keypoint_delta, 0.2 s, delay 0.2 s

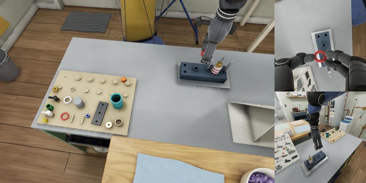R 276 518 462, 0 100 0, 39 0 92, 27, tips 0 -27 159, 15 22 160, -15 23 160. Base. Camera 704, -2 88 48, 100 2 0

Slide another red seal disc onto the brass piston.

R580500507514500510488500487t500505498i500496499m500497499 B500500500
